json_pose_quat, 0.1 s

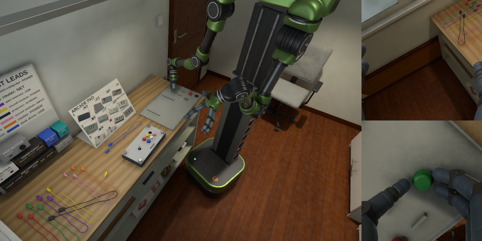R 108 -558 32, 0 1 -100, -50 -86 0, 28, tips 0 -23 146, 12 22 146, -12 22 147. L 597 164 522, 85 5 -53, -16 -93 -34, 126, tips 0 75 145, 12 -75 147, -12 -74 146. Base. Camera 1092 574 1184, -49 -50 -72, -76 65 7
{"right": {"position": [0.108, -0.558, 0.032], "rotation": [0.002, -0.965, 0.262, 0.002], "gripper": 0.028, "thumb": [0.000, -0.023, 0.146], "index": [0.012, 0.022, 0.146], "middle": [-0.012, 0.022, 0.147]}, "left": {"position": [0.597, 0.164, 0.522], "rotation": [0.113, -0.860, 0.154, -0.474], "gripper": 0.126, "thumb": [0.000, 0.075, 0.145], "index": [0.012, -0.075, 0.147], "middle": [-0.012, -0.074, 0.146]}, "base": [0.000, 0.000, 0.000]}

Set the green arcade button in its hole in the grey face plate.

{"right": {"position": [0.108, -0.557, 0.030], "rotation": [0.001, -0.965, 0.262, 0.002], "index": [0.012, 0.022, 0.147]}, "left": {"rotation": [0.112, -0.860, 0.153, -0.474], "index": [0.012, -0.074, 0.147]}}
